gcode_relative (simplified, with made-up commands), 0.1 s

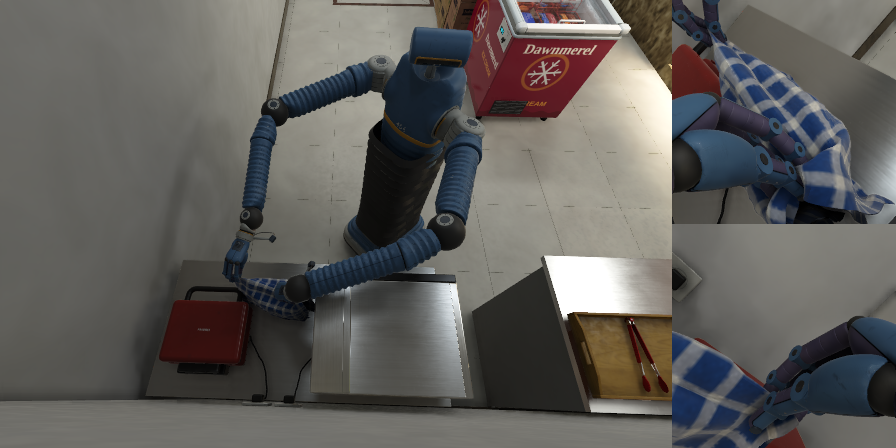R 1044 97 1108, 53 31 -79, 66 43 62, 2, tips 16 27 145, 22 45 143, 5 43 143, -11 42 138. L 906 284 1083, -23 14 -96, -59 77 25, 0, tips 11 -38 144, 26 -46 143, 3 -50 146, -11 -44 138. Camera 1007 640 2267, -30 -37 -88, -77 64 0

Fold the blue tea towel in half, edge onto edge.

T1 G91 G1 X-7.6 Y-10.4 Z-2.8 A0.3 B-0.5 C-0.1 S0.0
T2 G91 G1 X-7.7 Y-10.9 Z-3.8 A1.3 B-2.0 C0.0 S0.5
